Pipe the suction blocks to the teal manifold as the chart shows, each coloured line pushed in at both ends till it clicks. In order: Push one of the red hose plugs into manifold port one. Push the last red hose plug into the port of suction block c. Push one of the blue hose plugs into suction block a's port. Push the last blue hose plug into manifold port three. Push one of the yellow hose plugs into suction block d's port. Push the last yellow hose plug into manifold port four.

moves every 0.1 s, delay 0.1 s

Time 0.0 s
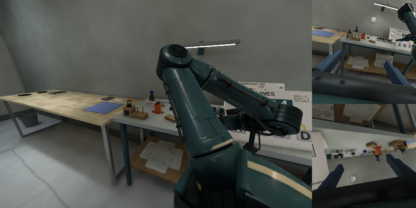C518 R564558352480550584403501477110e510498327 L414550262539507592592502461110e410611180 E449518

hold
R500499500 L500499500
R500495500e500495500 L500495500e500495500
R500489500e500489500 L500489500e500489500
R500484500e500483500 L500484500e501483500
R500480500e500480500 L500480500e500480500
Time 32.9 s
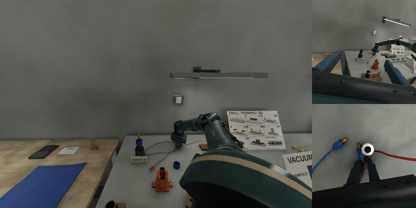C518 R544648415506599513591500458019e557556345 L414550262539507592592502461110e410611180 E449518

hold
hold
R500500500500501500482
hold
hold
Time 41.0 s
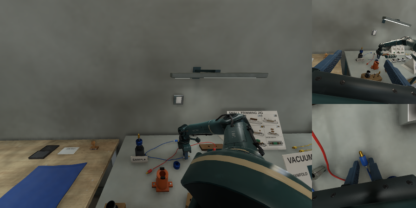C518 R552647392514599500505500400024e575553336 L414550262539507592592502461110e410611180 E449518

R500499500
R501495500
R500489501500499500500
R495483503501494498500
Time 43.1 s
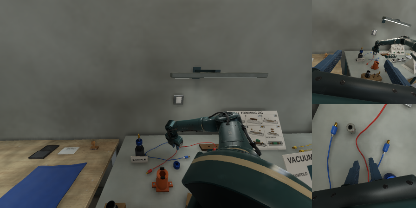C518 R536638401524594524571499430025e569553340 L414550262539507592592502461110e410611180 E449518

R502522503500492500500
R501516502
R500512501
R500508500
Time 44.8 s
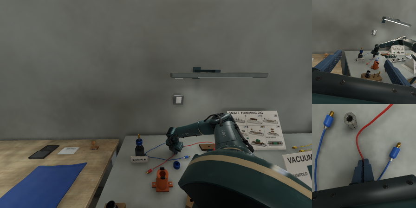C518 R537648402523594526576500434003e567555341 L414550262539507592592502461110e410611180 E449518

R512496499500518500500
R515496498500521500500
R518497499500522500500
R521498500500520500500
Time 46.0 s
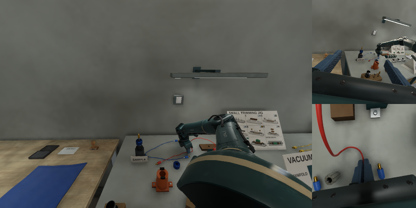C518 R561647402534594507519500402003e568555340 L414550262539507592592502461110e410611180 E449518

hold
hold
R500500500
hold
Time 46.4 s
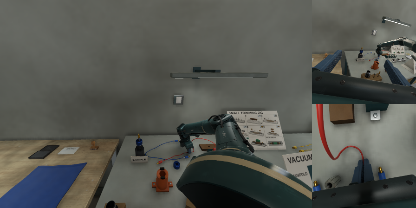C518 R562647403534594506519500402003e568556341 L414550262539507592592502461110e410611180 E449518

R500500500500500500514
R500500500500500500513
R500499500
R498495499
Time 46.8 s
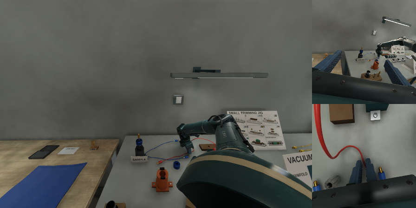C518 R562647403534594506519500402016e568556341 L414550262539507592592502461110e410611180 E449518

R494489499500499501500
R487481497499498503500
R479475494497497507505
R467474488494495514500
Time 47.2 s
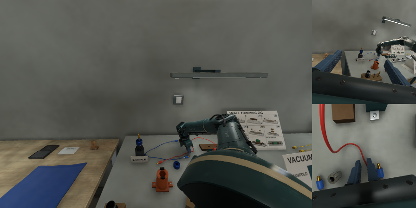C518 R558642402531595506521500402016e571554339 L414550262539507592592502461110e410611180 E449518

R457475484492493521509
R450476482490492526500
R447477480489491529503
R445481479489490529500
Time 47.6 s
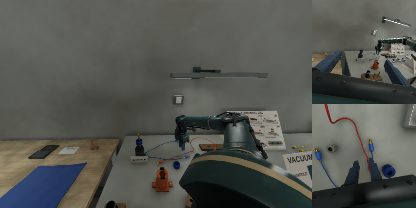C518 R543632396504600498529497404025e575552336 L414550262539507592592502461110e410611180 E449518

R446486478490490528500
R448495477491492525500
R452502477492493522500
R463505482493495516500
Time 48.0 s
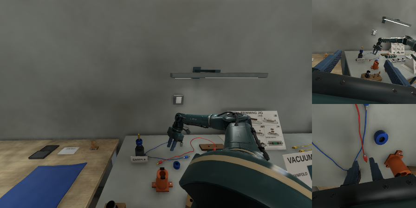C518 R517627386463591480544499410028e574552337 L414550262539507592592502461110e410611180 E449518

R476504489495497511500
R488502494
hold
hold
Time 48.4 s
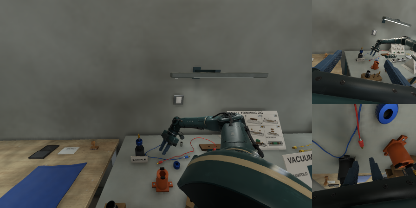C518 R509628381453584474548500412028e572553338 L414550262539507592592502461110e410611180 E449518

hold
R500507500499500502500
R499514500498501504500
R498523500498502505500
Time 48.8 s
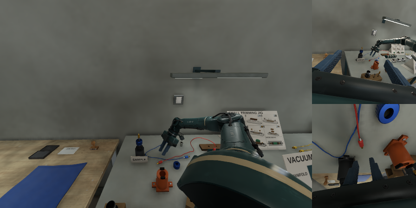C518 R508631381450582473548500412028e571554339 L414550262539507592592502461110e410611180 E449518

R498529500497503506500
R498531499497503506500
R499528499498503505500
R499521500
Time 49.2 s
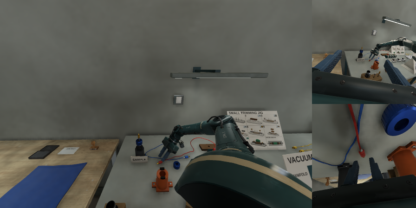C518 R508643381442577472544500410028e566558341 L414550262539507592592502461110e410611180 E449518

R500515500
R500510500500500500500
R500508500
R500505500
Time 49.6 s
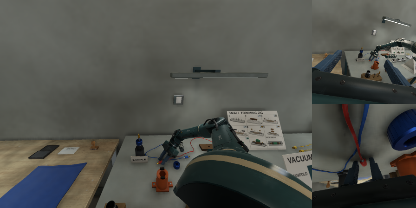C518 R508647381442576472544500410028e564560342 L414550262539507592592502461110e410611180 E449518

R500503500
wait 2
R500502500500500499500
R499501501500500499472
hold
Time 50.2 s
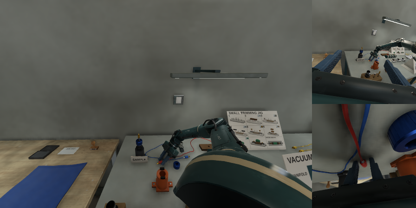C518 R508648381442576472543500410028e564561342 L414550262539507592592502461110e410611180 E449518

hold
hold
hold
hold
R499500500
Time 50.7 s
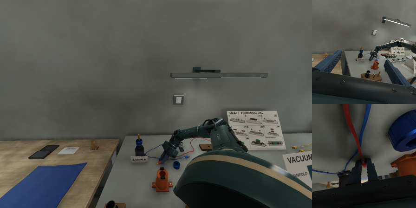C518 R507648381442577472544500410015e563561342 L414550262539507592592502461110e410611180 E449518

R499494500
R500485500
R501471500501500499500
R502458499501500497500
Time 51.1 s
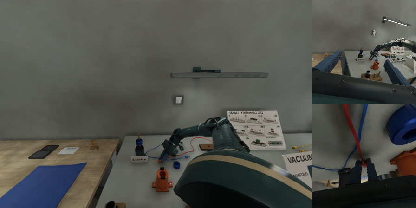C518 R507641381443577473543500410015e567558341 L414550262539507592592502461110e410611180 E449518

R504449498502501494500
R507444496503501490500
R514444492504502486500
R521447488505502484500
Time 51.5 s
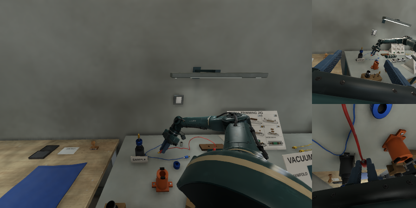C518 R509622380451584476542499409015e575552336 L414550262539507592592503461110e410611180 E449518

R531456483505502483500
R540465480505503483500e526497477
R549475480504503483500e525498473
R556484482504502483500e524498472
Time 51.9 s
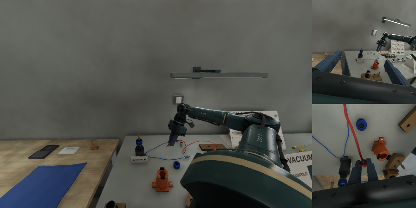C518 R526603372475596487537497407015e589549323 L414550262539507592592502461110e410611180 E449518

R563492486504502482500
R566496490505502482500
R567500493505502483500
R567501496505503483500
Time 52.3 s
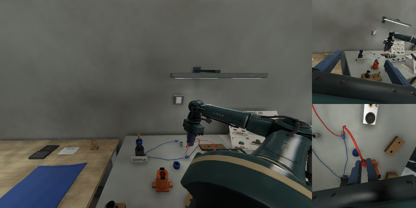C518 R554600367499600495532495406015e598546310 L414550262539507592592502461110e410611180 E449518

R568502497505503482500e512492474
R567503498505503482500e510494476
R568504499505503482500
R568504499505502483500
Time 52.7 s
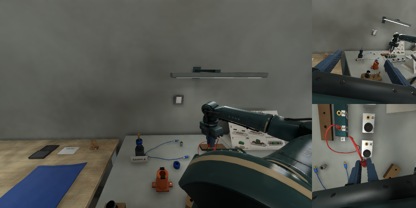C518 R582601366525597501527494404015e603542299 L414549262539507592592502461110e410611180 E449518

R567505500505502483500
R566507500505503483500e504493484
R565509500506503482500e503496487
R565512500506502482500e502496490
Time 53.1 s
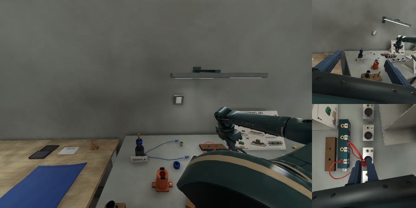C518 R611604366548587507522496402015e605539292 L414550262539507592592502461110e410611180 E449518

R563516499506502483500e501499496
R559522500506503483500e500503502
R553530500505503484500e499510509
R546536500504502486500
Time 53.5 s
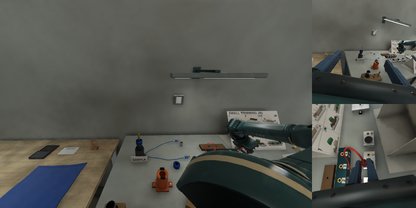C518 R636613365569572510517498401015e605540293 L414550262539507592592502461110e410611180 E449518

R536538500504501490500
R525537501503500494500
R514531501501500497500
R506523501
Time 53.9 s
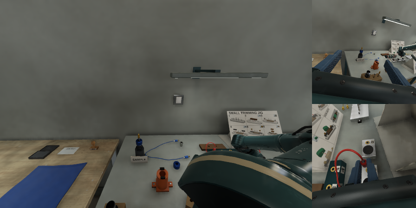C518 R648628365576564512516500401015e603546299 L414550262539507592592502461110e410611180 E449518

R502515501
R500508500
R499504500
hold
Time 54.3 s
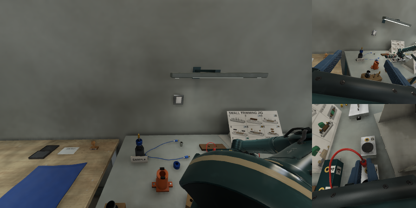C518 R649632365576564512516500401015e602548302 L414550262539507592592502461110e410611180 E449518

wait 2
R499500500
R497501499
R495502498
R495503497
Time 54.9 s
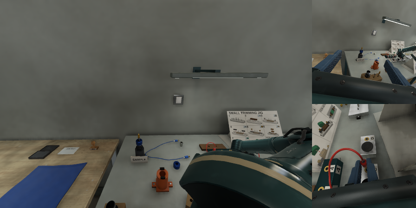C518 R648632365576564512516500401015e602548302 L414550262539507592592502461110e410611180 E449518

R496503498
R498504499e501504498
R499505500
R500506499
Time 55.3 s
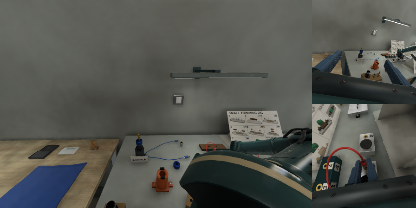C518 R646634364576564512516500401015e603549301 L414550262539507592592502461110e410611180 E449518

R500506500
R500506500
R500506500
R500508500
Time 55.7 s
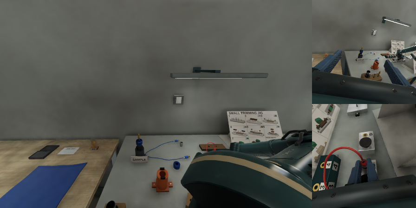C518 R647636364576563512516500401015e602551303 L414550262539507592592502461110e410611180 E449518

R500508500
R500508500500500501500
R500510501
R500512501
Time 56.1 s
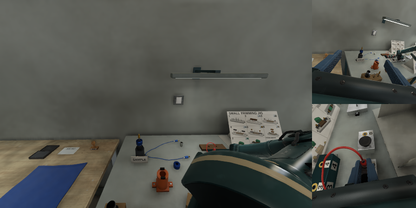C518 R647637364577563513516500401015e602551304 L414550262539507592592502461110e411611180 E449518

R500511500
R500513500
R501502501500500501500
R500501501499500502500
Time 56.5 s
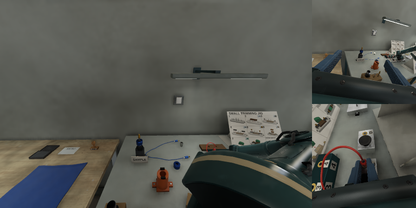C518 R647639364578562513516500401015e602552305 L414550262539507592592502461110e411611180 E449518

hold
R500501500
hold
hold
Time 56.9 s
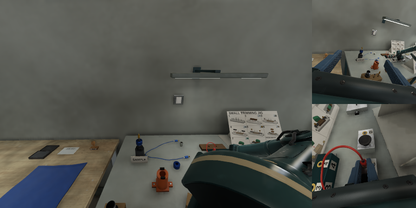C518 R647639364577563512516500401015e601551304 L414550262539507592592502461110e410611180 E449518

R500500500500500502500
R500498500
hold
hold
hold
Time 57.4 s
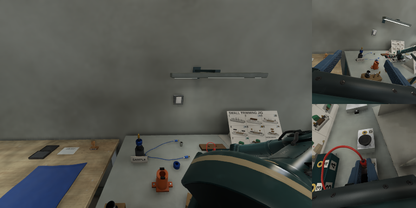C518 R647639364576564512516500401015e602551303 L414550262539507592592503461110e410611180 E449518

R499499500
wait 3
R500499500500500500514
R500499500500500500508
hold
hold
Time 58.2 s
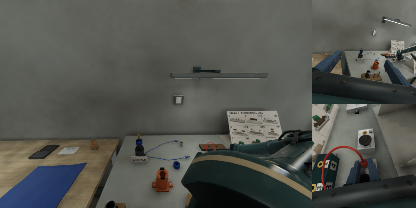C518 R647638364576564512516500401023e602551304 L414550262539507592592502461110e410611180 E449518

R498499499
R494495498
R487489498499499499500
R480482497497497499500
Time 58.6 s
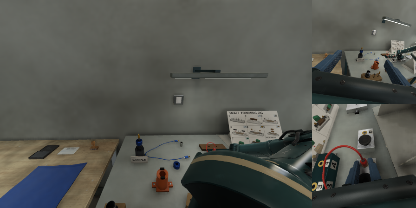C518 R645637363576564512516500401023e602549302 L414550262539507592592502461110e410611180 E449518

R474477496494493499500
R471473495489487498500
R469473496484482497500
R470474497481478496500
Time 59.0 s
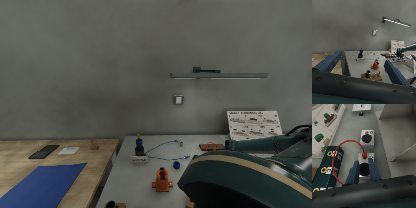C518 R635628362575564515526491404023e603543299 L414550262539507592592502461110e410611180 E449518

R471477498479476496500
R470479500478475496500e497480497
R469481502477475496500e496483500
R467484505477475496500e495485504
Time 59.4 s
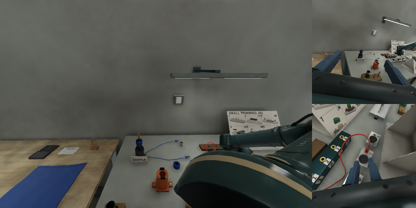C518 R622618361573565521555462425023e602534297 L414550262539507592592502461110e410611180 E449518

R466487507478475496504
R465490510478475496500
R464492512478474496500
R464494513478475496500
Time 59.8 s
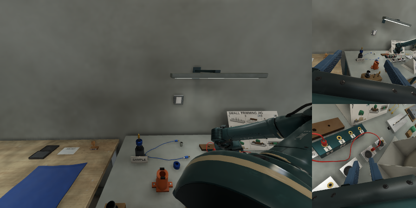C518 R606611365567570525574438472027e599527302 L414550262539507592592503461110e410611180 E449518

R465496514478475496500
R465498515478475496500
R465500516478474496500e492509520
R465501516478474496500
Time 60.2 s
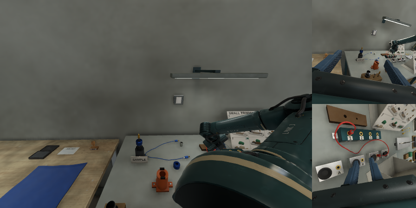C518 R591610371562574525571433521027e595528310 L414550262539507592592502461110e410611180 E449518

R465501516478475496500
R466502516478475496500
R466504516478475496500
R466505516478475496500
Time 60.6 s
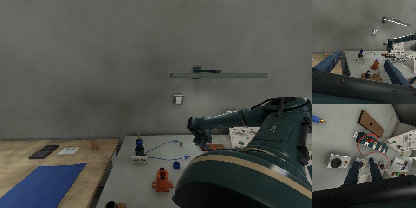C518 R576610379557579522551444565027e590534320 L414550262539507592592502461110e410611180 E449518

R467507516478474496500
R468510515478474496500
R470515514478474496504
R473520513479475496500
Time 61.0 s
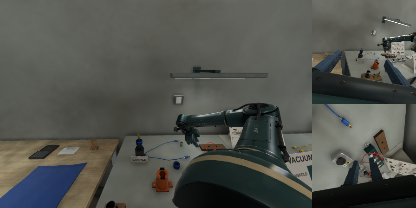C518 R562614385554582516518469593027e582544330 L414550262539507592592502461110e410611180 E449518

R476523511481477497500
R480525509484481497497
R485523507488487498500
R490518505493492499500
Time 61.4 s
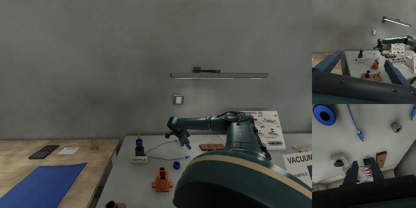C518 R553623389554583511490493599028e576552336 L414550262539507592592502461110e410611180 E449518

R495512503
R498506501500499500500
hold
hold
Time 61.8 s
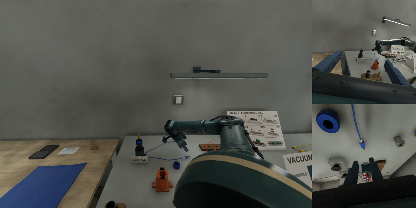C518 R550628391554584509483500598028e572556338 L414550262539507592592502461110e410611180 E449518

R502505501500499499500
R504513501501498497500
R506523502501498494500
R507530502501498492500
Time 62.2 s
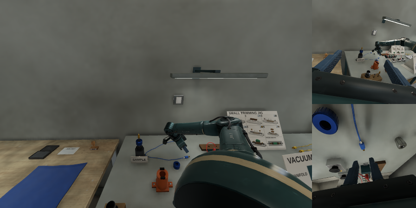C518 R551632391556582511481500598028e571557338 L414550262539507592592502461110e410611180 E449518

R506530502501498494500
R504526501502498496500
R503520501
R500515500
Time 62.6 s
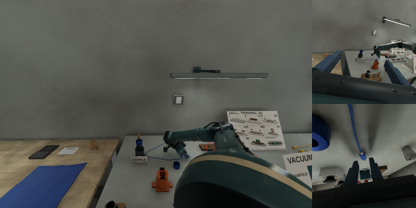C518 R554645392563577514478500598028e566565340 L414550262539507592592502461110e410611180 E449518

R500510500
R500508500
R500505500
R500505500
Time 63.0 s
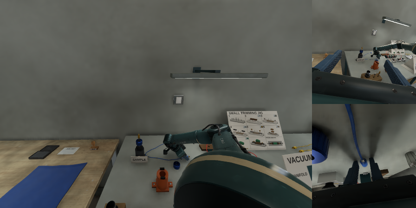C518 R554648392563576514478499598028e565567340 L414550262539507592592503461110e410611180 E449518

hold
hold
R499502500499500501500
R498500500499500501472
R498499500
